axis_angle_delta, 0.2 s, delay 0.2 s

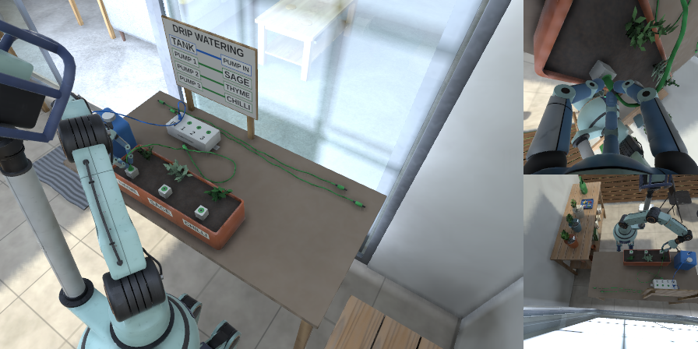R 270 407 942, 11 -55 -83, 15 -81 56, 13, tips 0 -20 147, 10 7 148, -9 7 148. Base. Camera -136 -432 1855, 53 35 -77, 55 -83 0

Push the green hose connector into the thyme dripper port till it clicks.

position: 0.1 -0.1 -0.2; rotation: 0.78 0.61 0.09 0.5; gripper: 1.6; thumb: 0.0 -0.2 0.0; index: 0.1 0.2 0.0; middle: -0.3 0.3 0.0
